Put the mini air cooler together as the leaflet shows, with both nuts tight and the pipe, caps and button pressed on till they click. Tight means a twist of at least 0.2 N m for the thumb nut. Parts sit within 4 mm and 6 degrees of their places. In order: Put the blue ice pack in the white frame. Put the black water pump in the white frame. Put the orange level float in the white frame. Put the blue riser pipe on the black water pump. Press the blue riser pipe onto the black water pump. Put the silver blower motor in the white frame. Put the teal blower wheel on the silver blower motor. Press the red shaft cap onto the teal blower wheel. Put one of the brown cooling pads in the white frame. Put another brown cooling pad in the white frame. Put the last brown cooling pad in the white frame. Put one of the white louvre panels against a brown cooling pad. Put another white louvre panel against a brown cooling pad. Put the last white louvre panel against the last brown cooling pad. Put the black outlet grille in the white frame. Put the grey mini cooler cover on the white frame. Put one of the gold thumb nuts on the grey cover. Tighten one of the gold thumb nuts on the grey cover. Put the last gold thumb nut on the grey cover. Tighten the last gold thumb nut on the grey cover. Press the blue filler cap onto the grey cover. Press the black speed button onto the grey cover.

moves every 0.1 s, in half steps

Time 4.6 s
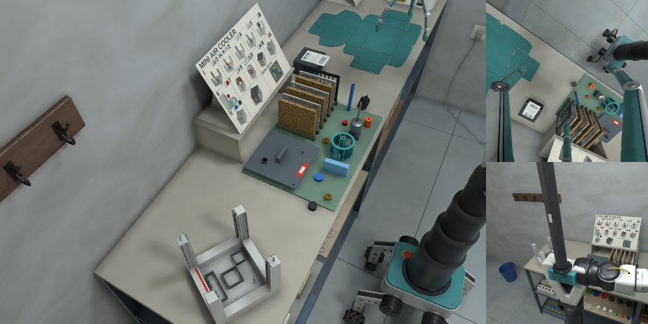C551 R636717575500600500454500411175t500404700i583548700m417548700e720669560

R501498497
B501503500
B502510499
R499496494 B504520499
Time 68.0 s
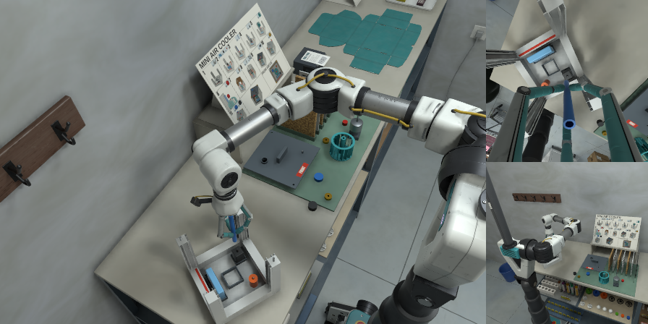C551 R478761393501600500546499589009t500489698i509505699m491505700e546680449

R504576498
R503550496
R501526497
R501512497
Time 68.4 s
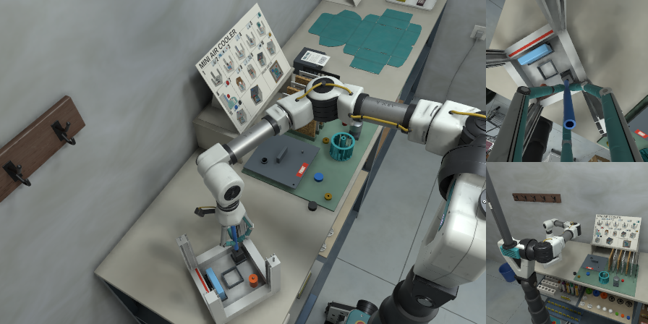C551 R478772393500600500546500589009t500489698i509505699m491505700e546686448

hold
hold
hold
Rm514495495
hold
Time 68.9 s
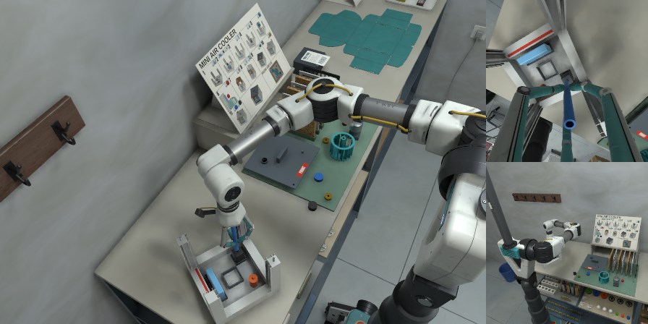C551 R478773393500600500546500589009t500489698i509505699m491505700e546687449

R501498497
hold
R502500499
hold
hold
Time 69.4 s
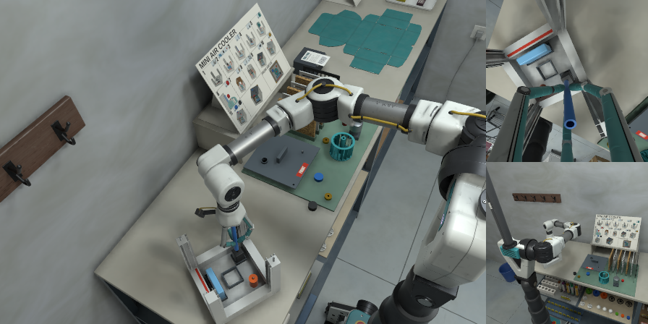C551 R478773393500600500546500589009t500489698i510505699m491505700e546687449

hold
hold
R502502495504500500500
R502506495509502500500
R502508495
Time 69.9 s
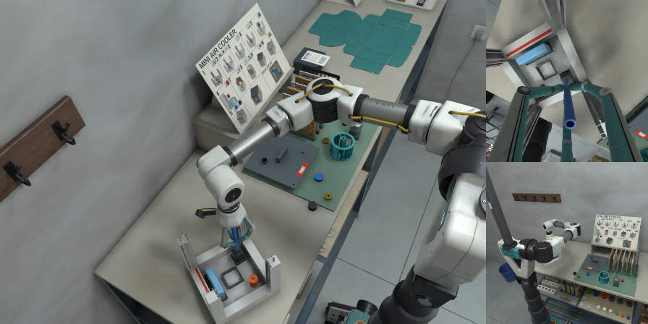C551 R478774393500600501546499589009t500489698i510505699m491505700e545687448

R501508497
R501510497502500499500
R501510497
R501508497
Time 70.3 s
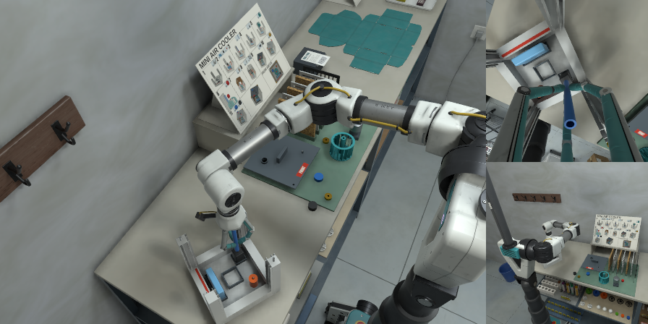C551 R478776393501600504546496589009t500489698i510505699m491505700e545687446

hold
hold
hold
hold
R501506497
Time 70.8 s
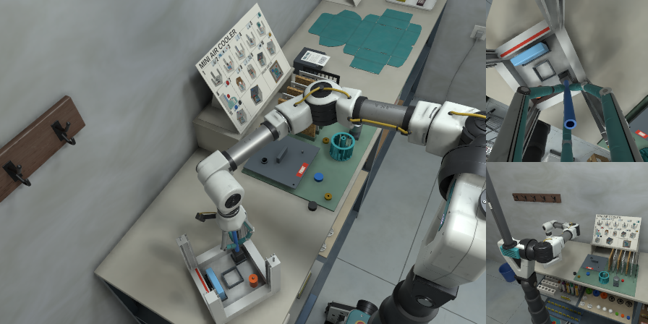C551 R478777393501600504546496589009t500489698i510505699m491505700e545687446

R501514497
R503514496
hold
hold
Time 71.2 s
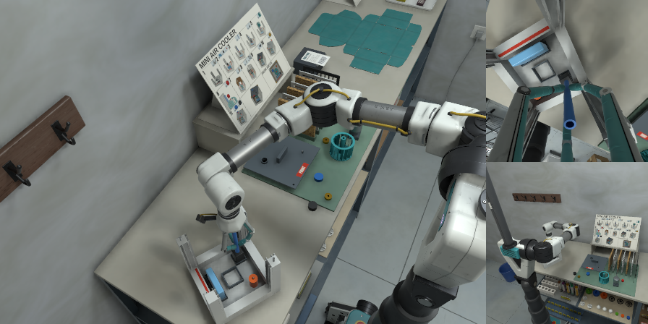C551 R478778393501600504546496589009t500489698i510505699m491505700e545688446

Rt500508498i485492494m515493494
hold
Rt500506499i489494496m512495496
Rt500502499i496498499m504498499
Rt500500499i501500500m499500500
Rt500499500i501501500m499501500
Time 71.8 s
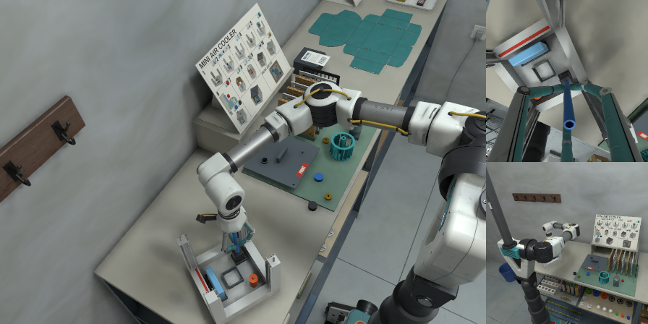C551 R478778393501600504546496589011t500488698i511506700m490506700e545688446

Rt500498500i501501500m499501500
Rt500497500i502501500m498501500
Rt500496500i503502500m497502500
R501498497i504502500m496503500
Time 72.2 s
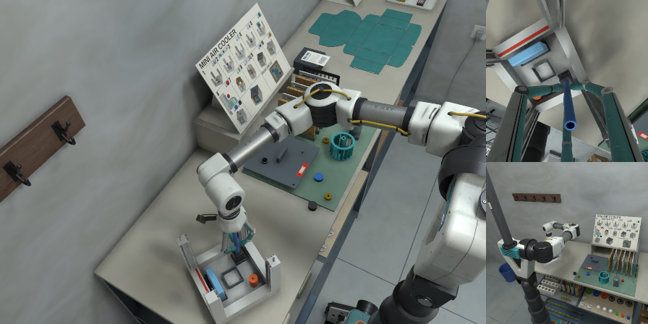C551 R478779393501600504546496589017t500485698i513507700m487507700e545689446

hold
Rt500499501i501501500
R501496497
R501480497
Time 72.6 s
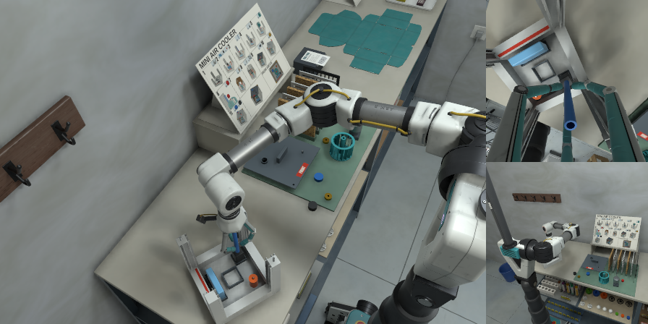C551 R478779393501600504546496589023t500483699i516509700m485509700e545689446

R501458497
R501428497
R501406497
R501398497t500499500
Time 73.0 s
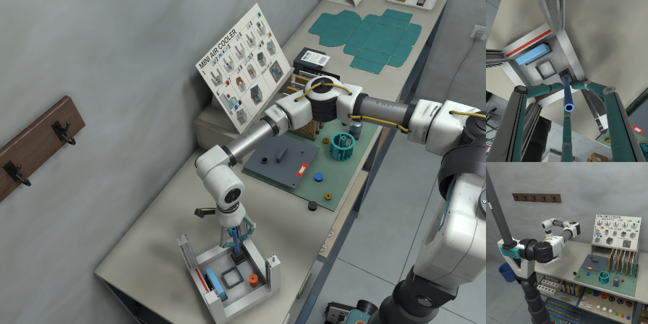C551 R478771393501600504546496589023t500483699i516509700m485509700e545683448

R501400497
R501420497496500500500
R502442499494500501500
R502466499494500501500
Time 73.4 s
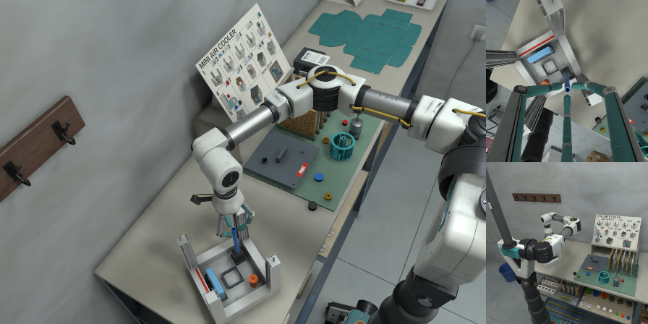C551 R478754393500600502546498589023t500482699i516509700m485509700e546677449

R502484499496500500500
hold
R500498496
hold
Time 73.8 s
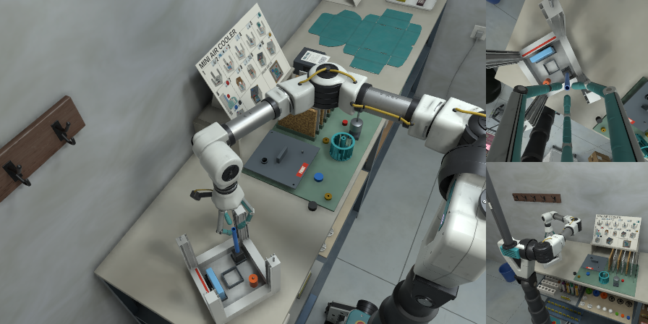C551 R478753393500600500546500589023t500482699i516509700m485509700e546676450

hold
Rt500505500i495497500m505497500
hold
Rt500505500i495497500m505497500
Rt500505500i495497500m505497500
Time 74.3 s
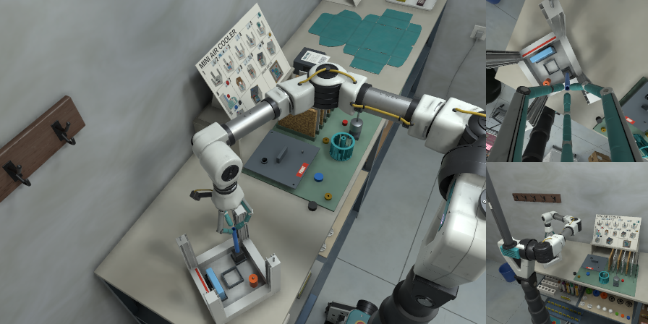C551 R478753393500600500546500589012t500487699i511506700m490506700e546676450

Rt500505500i495497500m505497500
Rt500505500i495497500m505497500
Rt500505500i495497500m505497500
Rt500505500
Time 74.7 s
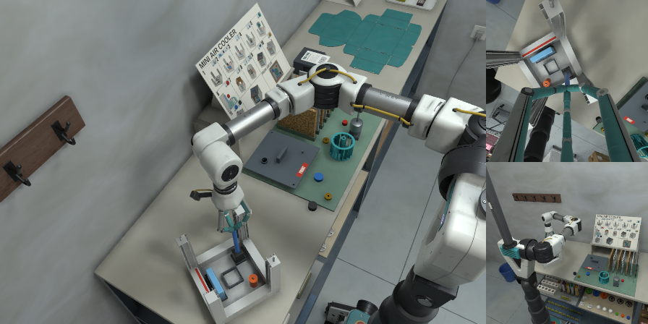C551 R478753393500600500546500589000t500493700i506503700m495503701e546676450

R500500496t500503499i495497498m505497498
R498506496t500506498i491495496m509495496
R497512495
R498516496
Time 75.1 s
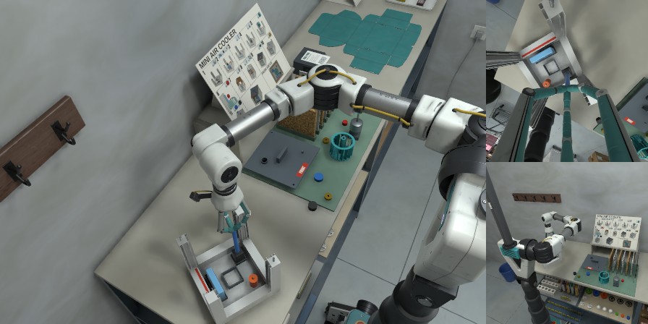C551 R478754393500600500546500589000t500494700i505502700m496503700e546677450

R500516496
R501520497
R502524499
R500524500
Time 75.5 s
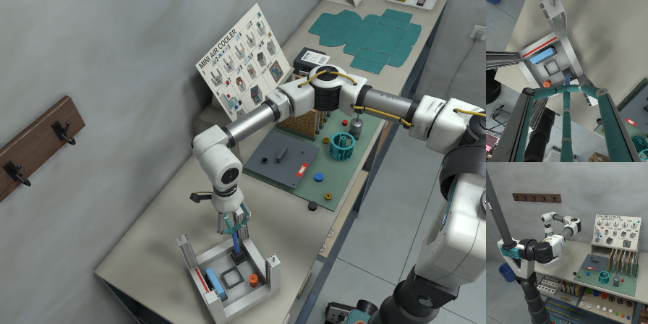C551 R478755392499600500546500589000t500494700i505501699m496502699e546677450

R500524500
R500524500t500508497i489495497m510495497
Rt500513495i483492494m517492494
Rt500516494i480490492m520490492
Rt500516494
hold
R503512501t500510495i485493494m515493494
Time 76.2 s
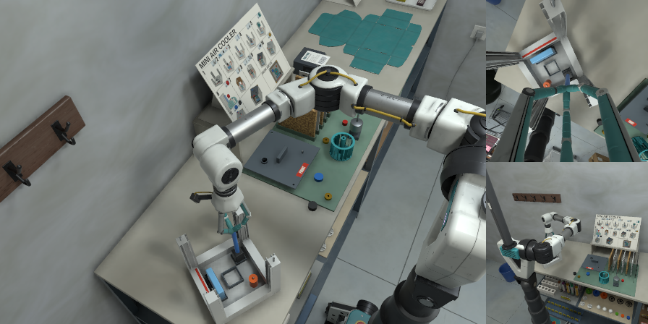C551 R478755392499600500546501589000t500494700i504501699m496501699e546678449

R504488503t500489500i506505500m494505500
R513466511t500468501i530519502m470519502
R525442525t500466501i538523501m462523501
R545440544500502500500t500471500i529517500
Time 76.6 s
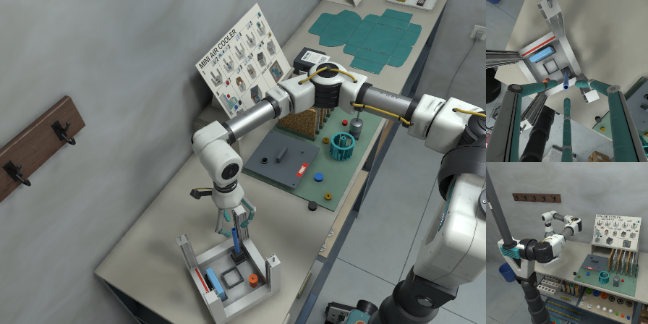C551 R479751394500600500546500589057t500465700i530517701m470518701e547675452

R561458560t500486499
R575480578500504500500
R589492595502504499500
R600496607502506499500
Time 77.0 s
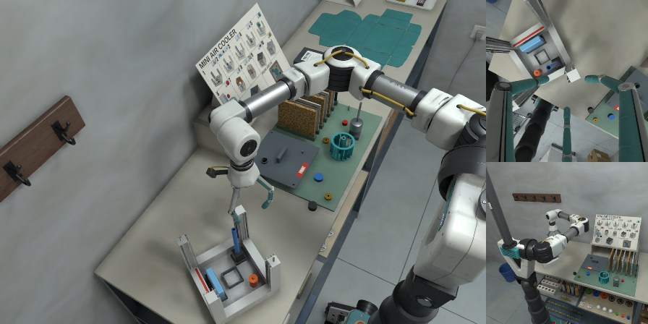C551 R491746407499600500548500588085t500451699i543524700m458525700e559673465

R607498615501506497500
R610498617499506498500
R610500617499506498500
R610498617499506498500e645496568
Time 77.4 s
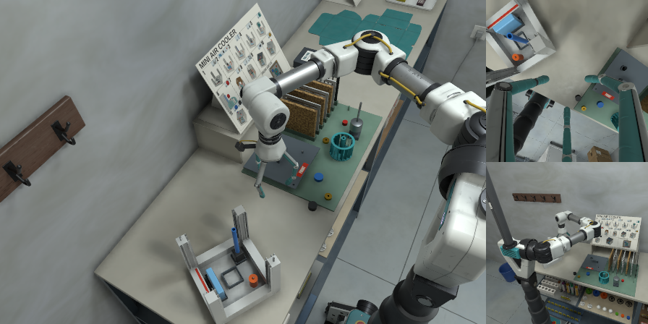C551 R509745428499600500551501586086t500451699i543524700m458525700e582673480

R610498617501506497500
R609498618501506497500
R609500618
R609500618502506499500
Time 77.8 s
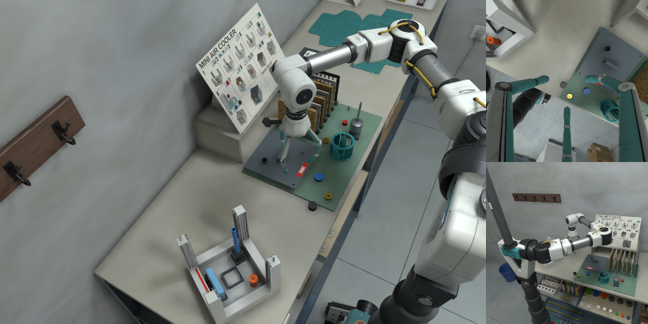C551 R528746449499600500554501584086t500451699i543524700m458525700e608673489

R610498617502506499500
R610498617502506499500
R609498616501506497500
R608498616501506497500
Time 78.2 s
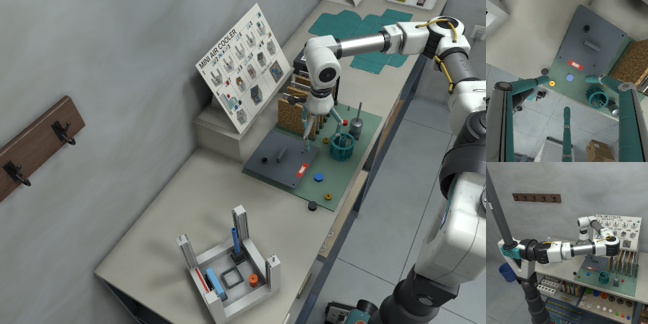C551 R547746470499600500557500582086t500451699i543524700m458525700e634674490

R609498618502506499500
R609498618500506500500
R610498617500506500500
R610498617502506499500
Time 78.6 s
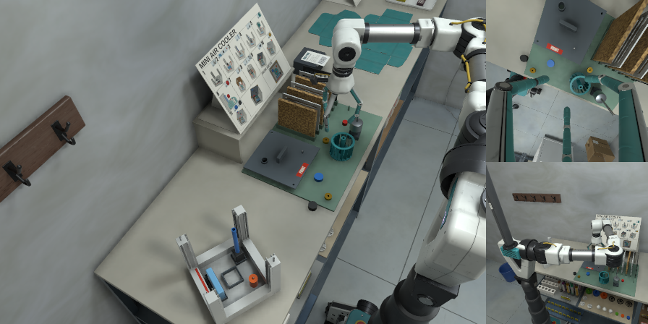C551 R564746488500600500559501581086t500451699i543524700m458525700e655674485

R609498618502506499500
R605498611
R595498601502504499500
R579500582502504499500
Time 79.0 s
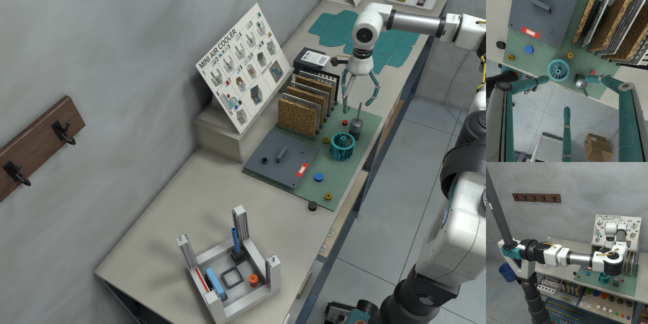C551 R584746510500600500562501579086t500451699i543524700m458525700e668673480

R561508565
R543518545
R526532527
R514532513
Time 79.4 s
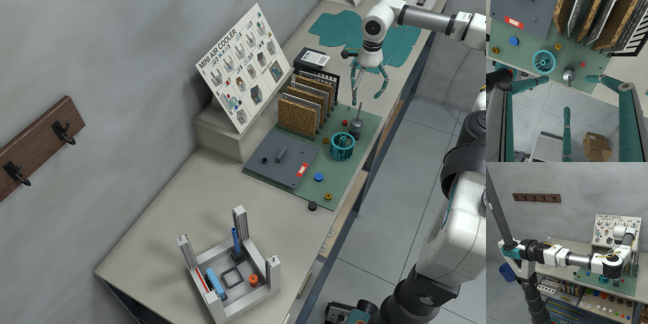C551 R593749520500600500563500578086t500451699i543524700m458525700e672673478

R505522502
hold
hold
hold
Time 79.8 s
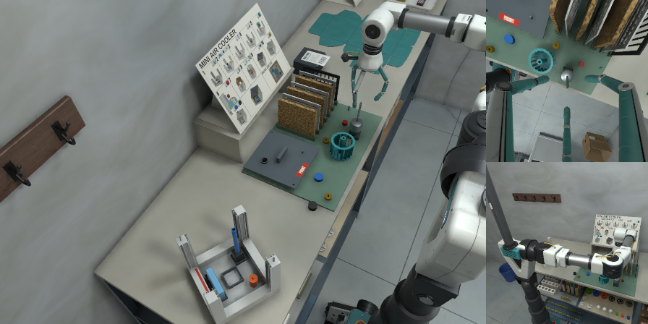C551 R594752521500600500563500578086t500451699i543524700m458525700e672673478

hold
hold
R503522496t500505500i496498500m504497500
R505550497
R507578496t500505500i496498500m504498500
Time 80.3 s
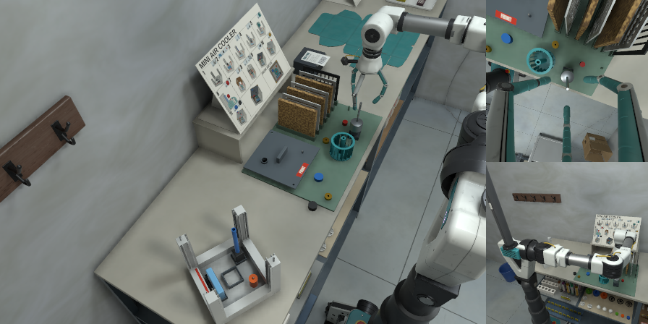C551 R594756521500600500563500578078t500455699i540523700m460522700e672673478

R504590495t500505500i496498500m505498500
R503596496t500505500i496498500m505498500
R501598497t500505500i496497500m504497500
R501592497t500505500i496497500m504497500
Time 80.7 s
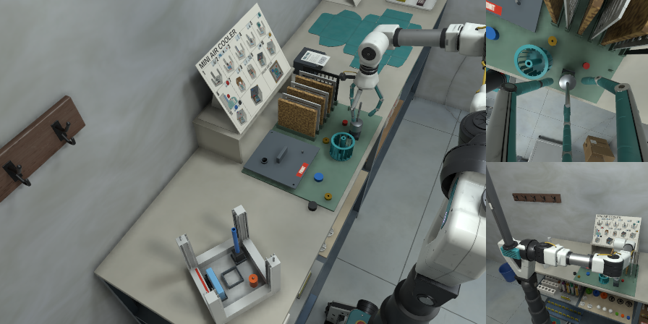C551 R594775521500600500563500578066t500462699i535520700m466519700e670674479

R501582497t500505500i496497500m504497500
R502560495t500505500i495498500m505498500
R500540496t500505500i495498500m505498500
R501520497t500505500i495498500m505497500
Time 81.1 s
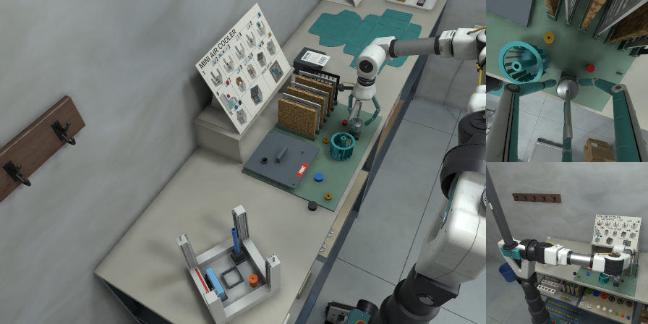C551 R594785521500600500563500578052t500468700i529517700m472517700e666676481

R501510497t500505500i495497500m504497500
Rt500505500i495497500m505497500
Rt500505500i495497500m505497500
Rt500499500i500499500m501500500
Rt500506499i492495498m507496498
Rt500512496i485491495m514492495
R500492496t500517495i479488493m520488493
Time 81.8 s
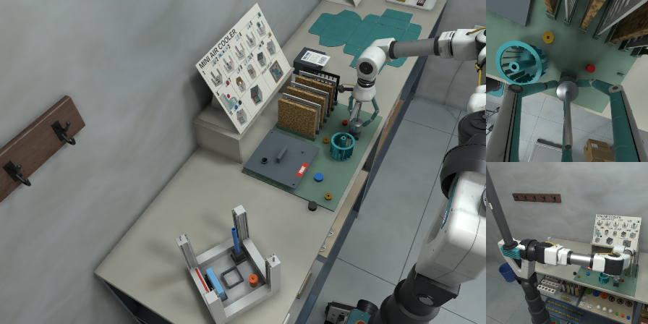C551 R594786521500600500563500578042t500473699i525514700m477513699e666676481

R500472496
R501444497t500515496
R501410497m519489494
R499386494
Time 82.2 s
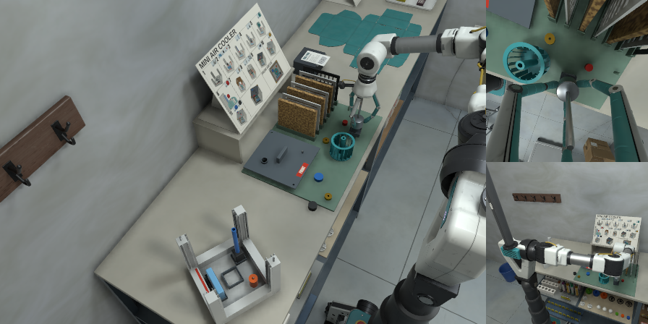C551 R595779521500600500563500578041t500474699i524515699m477513699e668675480

R489380483
R478388469500496500500
R460410449500492500500
R445430430500488500500
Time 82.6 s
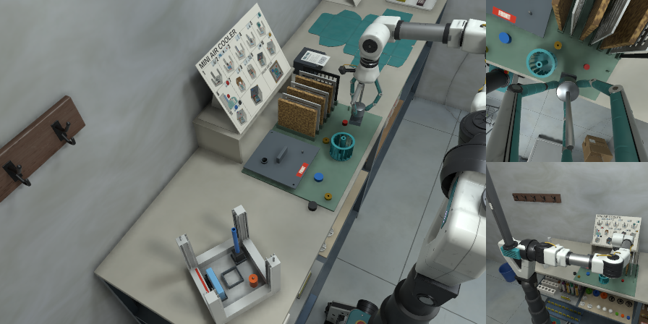C551 R592763518500600501562500578041t500474699i524515699m477513699e671673478

R427450410499484498500
R413462393499482498500
R402466380499480498500
R398466373500478500500
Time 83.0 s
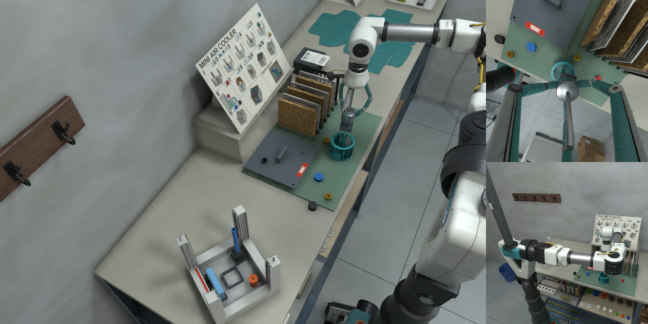C551 R577754501500600501553499585041t500474699i524515699m477513699e664674482

R396466370498478501500
R397466367498478501500e404504533
R395466368498478501500e393500529
R395466368500476500500e382494526
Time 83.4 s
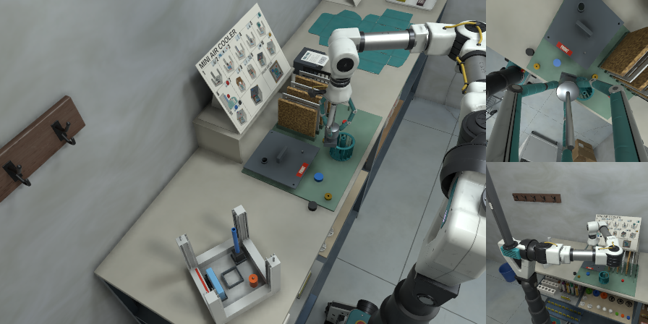C551 R562750481500600500543500590041t500474699i524515699m477513699e647676488

R395466368500476500500
R396466370500478500500
R396466370498478501500
R395466368498478501500
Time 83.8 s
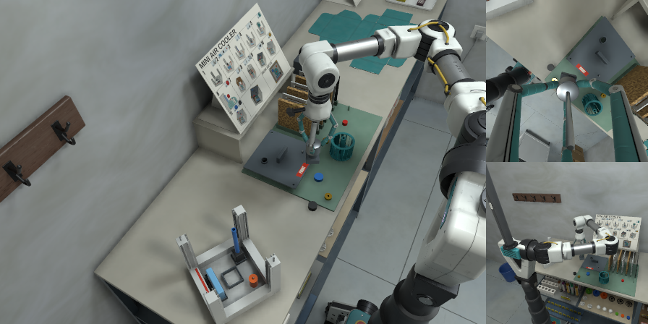C551 R541744457500600501529499596041t500474699i524515699m477513699e622676490

R397466367498478501500e350494480
R395466368500478500500e346484469
R398466369500476500500
R396466370501476502500i480487493
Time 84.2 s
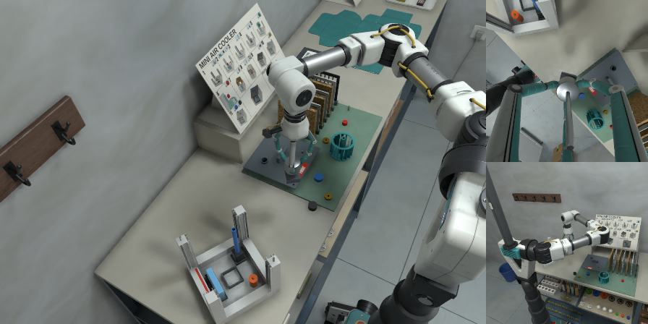C551 R523739435501600500515500599041t500474699i524515699m477513699e594674485

R396464370499478503500
R395466368499478503500
R397466367498478501500
R398466369501476502500
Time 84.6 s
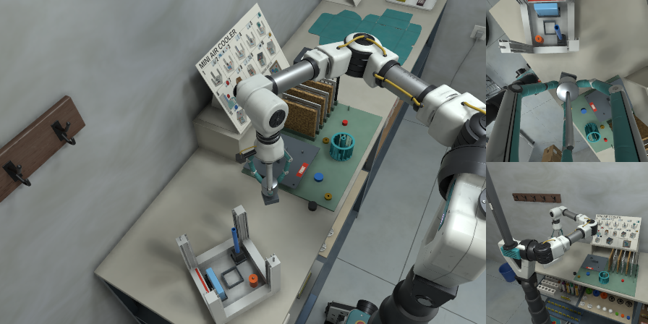C551 R504734413501600500502500600041t500474699i525515699m477513699e568671472

R399468371501478502500m520490493
R401474374501478502500
R403494378499480503500
R408518384499480503500
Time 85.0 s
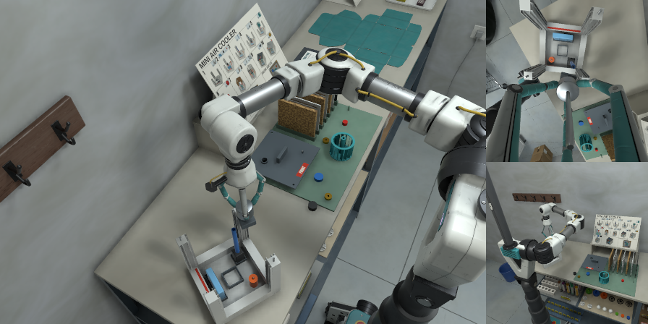C551 R488730394501600501490500600041t500474699i525514699m478514699e548668453

R423558401499482503500
R441594423499486503500
R462626452
R482644476499496503500m518489494
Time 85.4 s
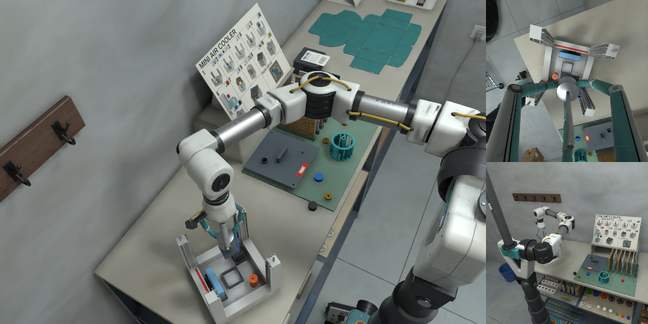C551 R474744377501600500480500598041t500474699i525514699m478514699e539675438

R495654491
R501654497
R504638498
R503612496
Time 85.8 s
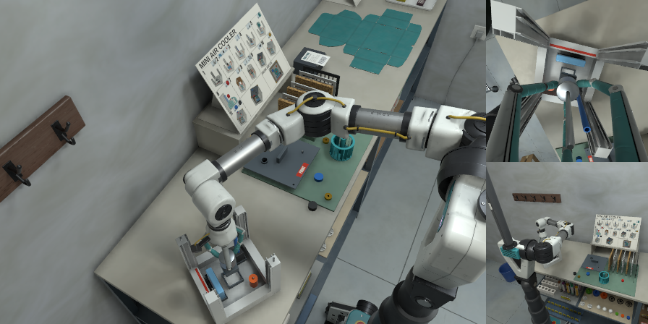C551 R473767376500600500479500598041t500474699i525514699m477513699e539689436

R503578496
R502550499
R501524497
R501510497
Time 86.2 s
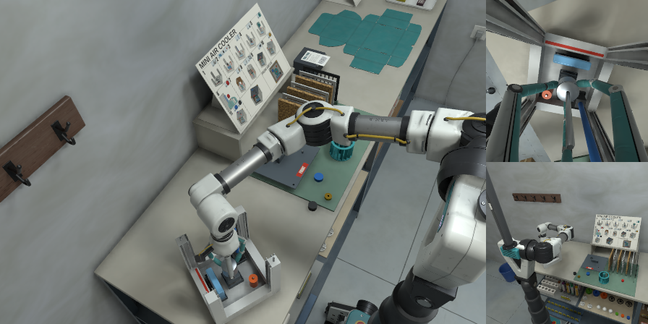C551 R473782376500600500479500598041t500474699i525514699m477513699e539694435

hold
hold
hold
R504500500503498501500
R507502501
